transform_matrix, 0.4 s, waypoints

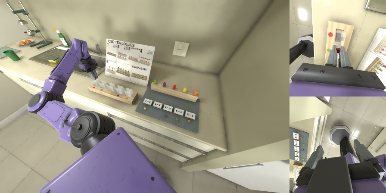R 327 -232 319, 0 0 -100, -57 -82 0, 94. L 225 706 122, 0 -1 -100, 91 41 0, 12. Head 46 50. Camera 103 56 566, 44 47 -77, 72 -69 0
right matrix: 0.820 -0.572 0.001 0.327 -0.572 -0.820 0.004 -0.232 -0.002 -0.004 -1.000 0.319; gripper: 0.094
left matrix: -0.407 0.913 0.002 0.225 0.913 0.407 -0.013 0.706 -0.013 -0.004 -1.000 0.122; gripper: 0.012
head: 0.809 0.872

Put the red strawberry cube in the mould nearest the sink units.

right matrix: 0.819 -0.574 0.000 0.327 -0.574 -0.819 0.000 -0.233 0.000 0.000 -1.000 0.320
left matrix: -0.393 0.920 0.002 0.217 0.920 0.393 -0.007 0.727 -0.007 -0.001 -1.000 0.106; gripper: 0.010
